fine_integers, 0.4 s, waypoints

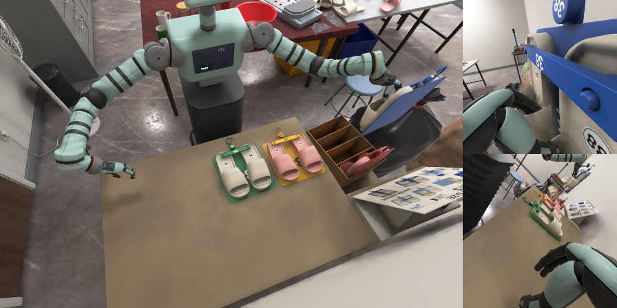R 466 -485 927, 1 1 -100, 25 97 2, 40, tips 12 13 104, 17 66 105, 3 66 106. L 570 596 1079, 59 9 -80, 14 -99 0, 46, tips 12 -12 104, 17 -69 105, 3 -72 105. Base. Camera 941 -200 1715, -48 16 -86, 32 95 0
46618,-48546,92654,3874,31051,243,3984,1210,1339,10435,1737,6560,10513,305,6607,10551,57038,59588,107886,-29329,-2092,-9694,4649,1177,-1161,10417,1744,-6929,10520,336,-7211,10508,0,0,0

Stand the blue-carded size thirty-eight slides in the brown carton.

46609,-48547,92660,3873,31050,230,3959,1218,1348,10436,1813,6543,10529,309,6613,10547,55875,59044,93082,-29016,-2194,-10434,3187,1735,-5349,8826,1661,-3957,9724,341,-5572,10199,0,3,-1
